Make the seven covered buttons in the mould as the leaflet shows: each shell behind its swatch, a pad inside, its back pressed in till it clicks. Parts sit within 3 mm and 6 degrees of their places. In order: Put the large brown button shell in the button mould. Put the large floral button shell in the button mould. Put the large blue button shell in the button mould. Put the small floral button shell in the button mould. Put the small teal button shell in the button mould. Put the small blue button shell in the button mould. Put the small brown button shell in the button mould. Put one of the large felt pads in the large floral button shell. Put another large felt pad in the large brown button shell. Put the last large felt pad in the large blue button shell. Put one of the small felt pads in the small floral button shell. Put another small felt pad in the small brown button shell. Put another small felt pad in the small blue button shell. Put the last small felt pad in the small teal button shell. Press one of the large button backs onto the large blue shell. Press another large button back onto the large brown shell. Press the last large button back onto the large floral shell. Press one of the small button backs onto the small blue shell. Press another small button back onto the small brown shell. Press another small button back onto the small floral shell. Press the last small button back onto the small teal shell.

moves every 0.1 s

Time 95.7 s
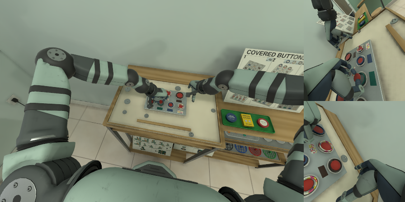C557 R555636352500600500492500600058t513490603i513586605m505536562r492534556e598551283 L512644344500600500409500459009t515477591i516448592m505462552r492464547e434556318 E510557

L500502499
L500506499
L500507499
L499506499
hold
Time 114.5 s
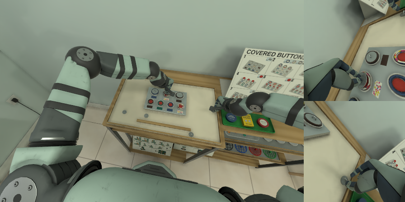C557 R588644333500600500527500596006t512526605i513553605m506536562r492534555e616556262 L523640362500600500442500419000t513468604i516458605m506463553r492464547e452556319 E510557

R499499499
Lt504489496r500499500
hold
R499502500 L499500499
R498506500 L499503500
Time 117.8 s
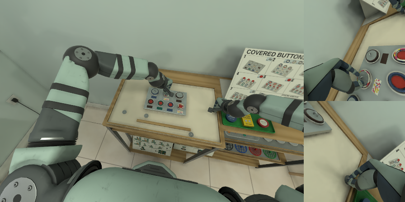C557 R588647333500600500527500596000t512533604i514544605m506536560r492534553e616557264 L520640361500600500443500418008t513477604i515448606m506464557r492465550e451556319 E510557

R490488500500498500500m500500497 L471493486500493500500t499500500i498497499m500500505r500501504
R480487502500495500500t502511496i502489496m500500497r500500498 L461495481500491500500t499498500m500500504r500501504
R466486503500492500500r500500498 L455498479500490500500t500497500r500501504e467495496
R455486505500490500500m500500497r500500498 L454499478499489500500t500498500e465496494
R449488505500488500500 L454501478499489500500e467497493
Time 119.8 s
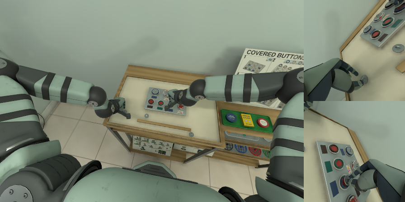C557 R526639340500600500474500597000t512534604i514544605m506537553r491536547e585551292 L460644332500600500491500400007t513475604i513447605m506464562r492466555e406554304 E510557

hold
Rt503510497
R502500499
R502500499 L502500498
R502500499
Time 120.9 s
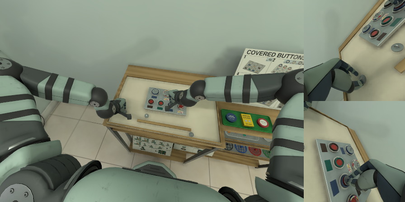C557 R527641340500600500475500597000t513533604i514544605m506537553r491536547e585552292 L461647332500600500491500400007t513475604i513447605m506464562r492466555e406555305 E510557

R501509498 L500507500
R501508498
R501508498 L501501498
R501508498
hold
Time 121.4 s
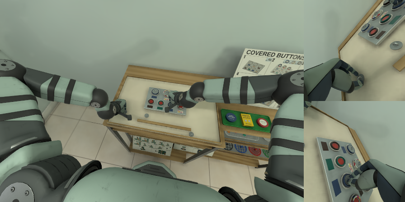C557 R527643341499600501475499597000t513533604i514544605m506537553r491536547e585554293 L461648332500600500491500400007t513475604i513447605m506464562r492466555e406556306 E510557

R501504498
R501500498
hold
hold
hold
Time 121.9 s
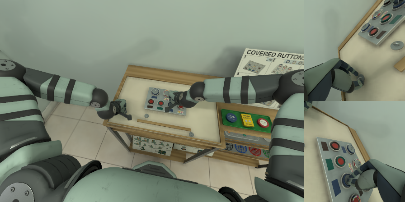C557 R527643340500600500475500597000t513533604i514544605m506537553r491536547e585553292 L461648332500600500491500400007t513475604i513447605m506464562r492466555e406556306 E510557

hold
R500499498t502509497i501492497 L500500499t500498500i500501500
Rt501503499i501497499 Lt500495500i500505500
Rt500499500i500501500
R500499499 Lt500495500i500505500
Rt500499500i500501500 Lt500496500i501505500
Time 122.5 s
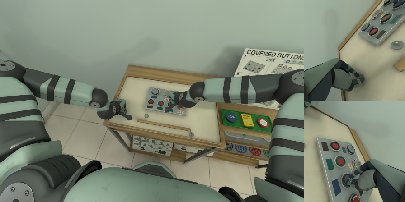C557 R527643340500600500475500597000t512532605i514546606m506537553r491536547e585553292 L460648332500600500491500400000t513470605i513451605m506464562r492466555e406556305 E510557

R501498499t500499500 Lt500496500i501505500
R501495499t500497500i499503500 Lt500495500i501505500
R501491498t500494500i499507500m500500502r500499502 Lt500497500i500502500
R504487492500496500500m500498503r500499504 L500496499t500496498i500505498
R509485484500491500500t500497500m500499506r500499504e522494486 L502492499500501500500t501492497i502510496m500500498r500500498
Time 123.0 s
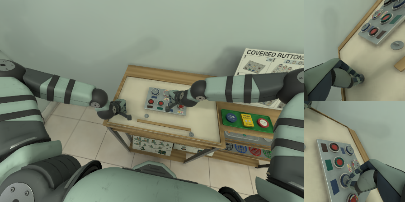C557 R528640339500600500473500596005t512527605i513551606m506537555r491535549e586550291 L460648332500600500491500400000t513467605i514455606m506464562r492466555e406556305 E510557

R516489472500483500500m500500503r501499505 L509491501500503500500t501488495i502511495m500500497
R522494463500477500500m500500502r501499504 L518492505500507500500i502508496r500500497e506499504
R525499458500474500500m500500502r500499503 L531490511500512500500i501507496m500500497
R524503458499474500500r500500502 L541488515500516500500m500500497r500500498
R523507457499474500500 L547486517500519500500t503488495r500500498
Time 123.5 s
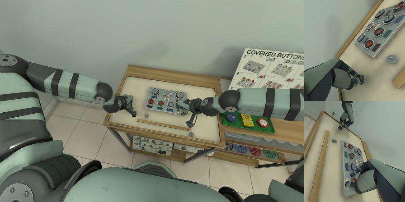C557 R538637321500600500438500579006t512526605i513553606m506536559r492534555e607551275 L472643337500600500475500403000t512468605i515458605m506464558r492466552e411553308 E510557

R524509457499473500500m500500502 L548487518501519500500i501507497m500500497r500500498
R523510458500473500500 L547489518501519499500
R522510460500475500500e522515465 L544493516500518499500i501506497m500500497r500500498
R517510468500480500500m500501501 L534498513500514500500
R512509478499486500500 L523503508500510500500
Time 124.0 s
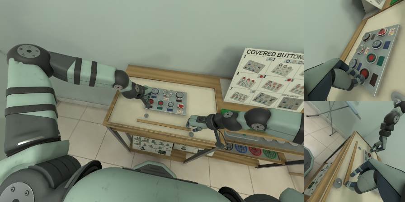C557 R549642301500600500410500545006t512526605i513553606m506536561r492534555e620557256 L495639346499600500446499416000t512468604i515458605m506464554r492466549e424551314 E510557

R505505489 L511504504i500506497m500499499r500499498
R501502496500498500500 L502502501
L499500500501500499500
hold
Lt504487496i501506497m500499500r500499499
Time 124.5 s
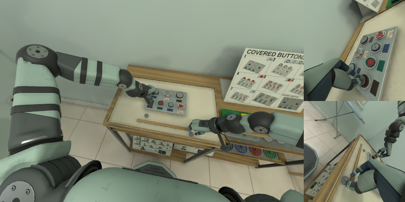C557 R551643298500600500408500539007t512526605i513553606m506537562r492534555e622558254 L498640347500600500442500419000t512469604i514458605m506463553r492465547e427552315 E510557

hold
hold
R498499500 L498500499
L497500499
R498500499
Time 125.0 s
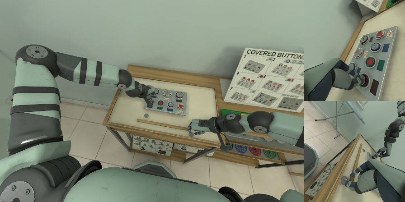C557 R550643298500600500408500539007t512526605i513553606m506537562r492534555e621558254 L498640347500600500442500418000t513469605i514458605m506462553r492464547e426553315 E510557

hold
hold
hold
R499504499 L500501500
R499508499 L501504500
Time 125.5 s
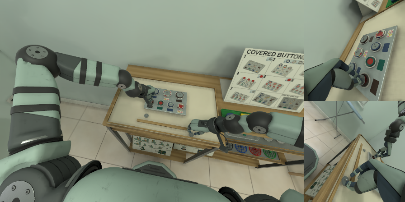C557 R550645298500600500408500539007t512526605i513553606m506537562r492534555e621559255 L498640347500600500442500418000t513469605i514458605m506462553r492464547e426553315 E510557

R500509499 L501507500
R500507499 L501508500e501510503
L500508499
L499508499
L499508499
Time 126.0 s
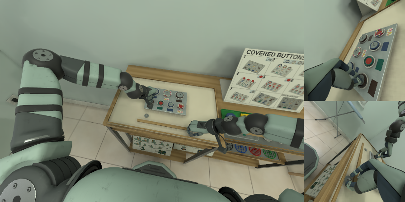C557 R550647298500600500408500539007t512526605i513553606m506537562r492534555e621560257 L498644348501600501442501418000t513469605i514458605m506462553r492464547e427556317 E510557

hold
L499503499
L498500499i501505497
hold
L499500498
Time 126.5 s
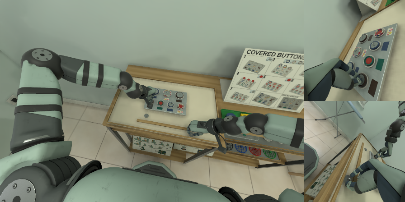C557 R550647298500600500408500539007t512526605i513553606m506537562r492534555e621560256 L498643348500600500442500419000t513469605i514458605m506462553r492464547e426555316 E510557

hold
hold
R500500499t500502500i500497500 L499500499t502490496i501504498
R500501499t500506500i500494500 L499499499t501496499i500501500
Ri500494500 Lt500501500i500499500
Rt500505500i501493500
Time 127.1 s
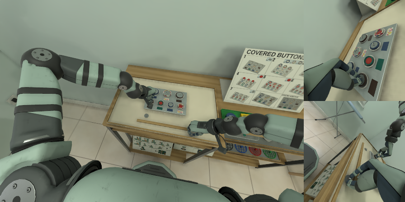C557 R550648298500600500408500539000t512530605i513549606m506537562r492534555e621560256 L498643348500600500442500419000t513470605i514457605m506462553r492464547e426555316 E510557

Rt500505500i501493499 Lt500501500i500499500
Rt500505500 L499498499t500501500
Rt501502499 L499495499t500502499i499496501
R499499499t501506497i501493497r500500499 L499492498500501500500t500506499i498490501m500501503r500501503
R499496499t501511496i502488496m500500497r500500497 L499491495500503500500t500509499i498484499m500500505r500501504
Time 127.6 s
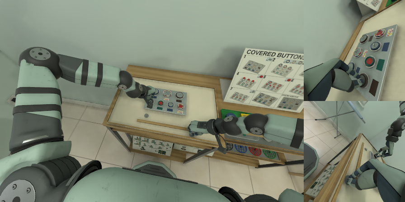C557 R550648298500600500408500539000t513532605i514544606m506537562r492534555e621560256 L498641347500600500442500419002t513473604i514456606m506462553r492464547e426554315 E510557

R499491501t501513495i502488495 L497493491500506500500t500506500i499488500m500500505r500501504
R497487508500503500500t501512496 L495495486500512500500t500501500i500495498m500500505r500501505
R494485516500507500500i502488495m500500497r500500498 L494496481500516500500m500500502r500501504
R491485530500512499500r500500498 L493498478500518500500t500497500i500501500m499500502r500501504
R489487542500516499500m500500497r500500498 L492499478500519500500t500497500m499500502
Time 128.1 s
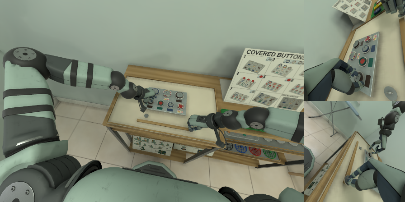C557 R549642305500600500412500548000t512533604i514544605m506537557r492534551e619556260 L496639340500600500425500433011t513478604i513446605m506463560r492466554e419553313 E510557

R487490548500519500500e480494532 L492501478500519499500t500497500
R487493548500519500500m500500497r500500498 L493503478500519499500
R487495548501519500500 L494505478500519500500
R488497545501518500500 L494506479500518500500m500501501
R491500535501515500500m500501498r500501498 L495509483500514500500
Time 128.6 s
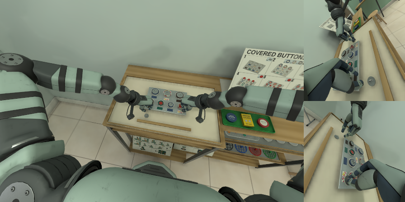C557 R542638330500600499433500574000t512533604i514544605m506537554r492534549e607553276 L493641329500600500407500463008t513475604i513446605m505463562r492466555e412555309 E510557

R494502523501510500500 L496510488500509500500
R497502511501505500500 L498506493500504500500
L500502497
Rt502512496r500501499
hold
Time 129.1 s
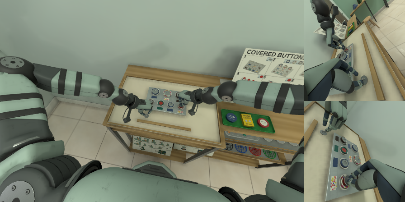C557 R541639337500600500440500580000t512533604i514544605m506538552r492535547e603553280 L492644326500600500404500470007t513475604i513446605m505464562r492466555e411556308 E510557

hold
hold
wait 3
R500503500 L501504499
R501506500 L501509500e501510503
R501508500 L501511500
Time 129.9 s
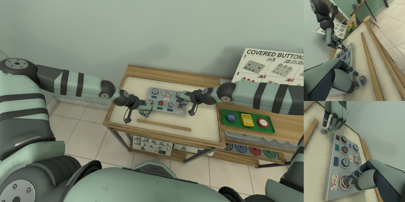C557 R541641337500600500440500580000t512533604i514544605m506538552r492536546e603554280 L492647326500600500404500470007t513475604i513446605m505464562r492466555e411558309 E510557

R501508500 L500509500
R500508499
R500508498
R500509498
hold
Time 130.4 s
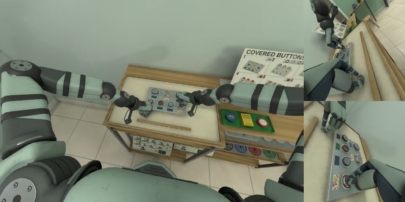C557 R541643338500600501440499580000t512533604i514543605m506538552r492536546e603556282 L492648327500600500405500470007t513475604i513446605m505464562r492466555e411560311 E510557

R500504499
R501501499
hold
R500501498
hold
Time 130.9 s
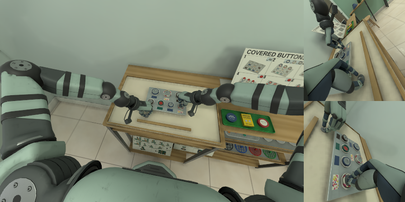C557 R541643337500600500440500580000t512533605i514543605m506538552r492536546e603555281 L492648326500600500404500470007t513475604i513446605m505464562r492466555e411560310 E510557

hold
R500500498t502509497i501492497 L499500499i500502500
R500499498t501503499i501497499 L499501500t500496500i500505500
Rt500499500i500501500
Li501505500
R500499499t500499500 Lt500496500i501505500
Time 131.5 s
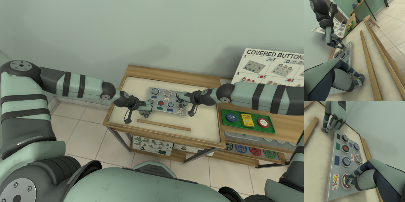C557 R541642337500600500440500580000t512531605i514545606m506538552r492536546e603555281 L492649327500600500404500470001t513471604i513451605m505464562r492466555e411560310 E510557

R500498499t500499500i500501500 Li501505500
R500495499t500497500i499503500 Lt499497500i500505499
R500491499t500493499i499508499m500499502r500499503e502499498 Lt499496500i500504499
R503488499t501491500i499510500m500500504r500498505 L500496499t500499500i500502500
R507486498t500490500i499512500m500499507r500498507 L501492499t501495498i501506498m500500499r500500499
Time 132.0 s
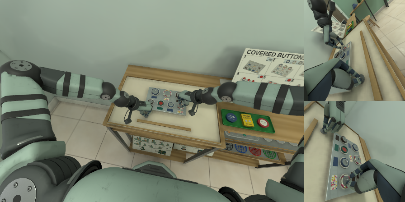C557 R541640337500600500440500580006t512525604i513551605m506537554r492535549e604554279 L492648326500600500404500470000t512469605i514455606m505464562r492466555e411560309 E510557

R512480497t500489500i499512500 L506488504500497500500t502491497i502511496m500500497r500500498
R516474496t500489500i500511500m499501503r500500504 L512486510500494500500t501489496i502511495r500500497
R519470496t500488500i500511500m499500502 L522484519500488500500t501488496i502511496m500500497
R519470497t500489500i500511500m500500503 L530484526500483500500i502510496m500500497r500500498
R514476497t500493500 L534487529500481501500r500500498
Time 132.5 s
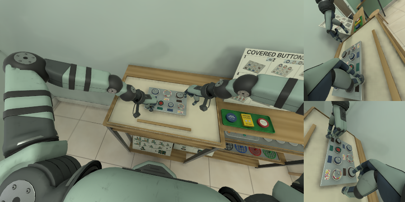C557 R549627336500600501440500580031t512509605i512569605m505537561r492534555e609547271 L500641334500600500411500455000t513467604i514457605m505464558r492466552e420555313 E510557

R509484498i500504500 L533491528500482501500m501500497r500500498
R504492498 L526498522500486500500
R501497499 L517504515500490499500m500500497r500500498
L508505507
R498499499500500500500 L502502502501498500500
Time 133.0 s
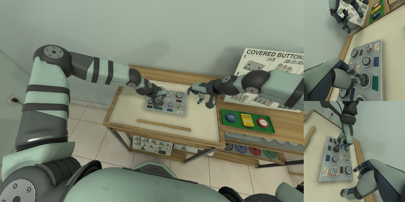C557 R552622335500600500440500580037t512506605i512573605m506537562r492534555e609545268 L512641345500600499423500437000t513467604i515457605m505464554r492466549e434554317 E510557

L499500499t502490496m500499499r500499498
hold
hold
L499499499
Lm500499499r499499500
L498499499
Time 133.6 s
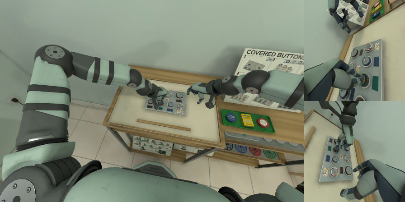C557 R552622335500600500440500580037t512506605i512573605m506537562r492534555e610545268 L512641345500600500423500436000t513467604i515457605m505462553r492465547e435554317 E510557

hold
hold
hold
L501501499
L501504498
L501506498e501509502
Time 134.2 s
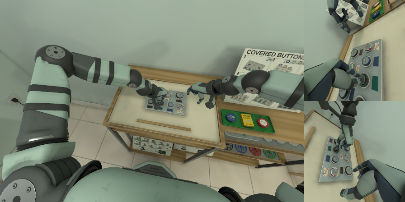C557 R552622335500600500440500580037t512506605i512573605m506537562r492534555e610545268 L512641345500600500423500436000t513467604i515457605m505462552r491464547e435555318 E510557

L500508499t503489497r500499499
L499508500
L499508499
L499508498
hold
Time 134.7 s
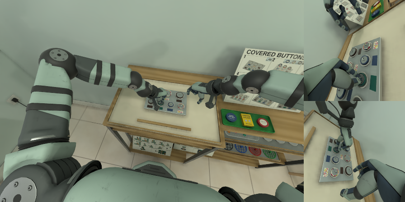C557 R552622336500600500440500580037t512506605i512573605m506537562r492534555e610545269 L513643345500600501423501436000t513468604i515457605m505462552r491463546e435557319 E510557

L500504499
L499500499
hold
R500499499
hold
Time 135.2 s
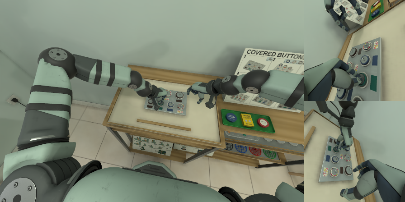C557 R552622335500600500440500580037t512506605i512573605m506537562r492534555e610545268 L512643345500600500423500436000t513468605i515457605m505462552r491463546e435556318 E510557

hold
L500500498t502491497i500507497
L500499498t501497499i500503499
Lt500501500i501500500
Li501500500
L499499499t500501500i500499500
L499498499t501501500
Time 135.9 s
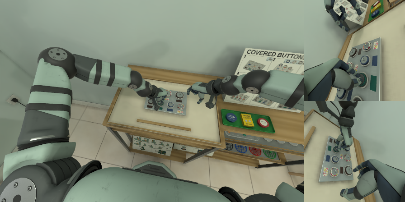C557 R552622335500600500440500580037t512506605i512573605m506537562r492534555e610545268 L512643345500600500423500436000t513470605i515456606m505462552r491463546e435556318 E510557

L499495499t501503500i500497500
L499491499t500506500i499492500m500501503r500501502
L493487500t500509500i499489500m500501505r500501504
L484484502t499510500i498487500r500501504
L471477505t500511500i499488500m500500504r500501505
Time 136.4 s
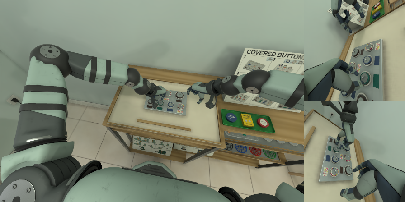C557 R552622335500600500440500580037t512506605i512573605m506537562r492534555e609545268 L509638345500600500423500436012t513478605i514445606m505463557r491465550e431553316 E510557

L462471506t500511500i499488500m500499503r501501504
L457468507t500512500i499488500m500500504r501501504
L458470507t500511500i500489500m500501504e461491479
L467479505t500507500i500493500
L478488503r500500501
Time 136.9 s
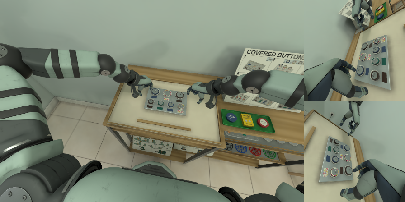C557 R552622335500600500440500580037t512506605i512573605m506537562r492534555e610545268 L490624349500600500423500436036t513494605i513428606m505463562r492466555e413547307 E510557

L490495502
hold
L500500499
hold
L500500499
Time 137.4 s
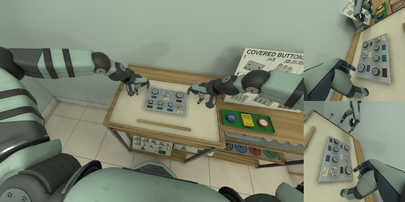C557 R552622335500600500440500580037t512506605i512573605m506537562r492534555e610545268 L487623349500600500423500436037t513495605i513427606m505464562r492466555e410547305 E510557

L505505498
L513513497
L523524495
L529532494
L526532494
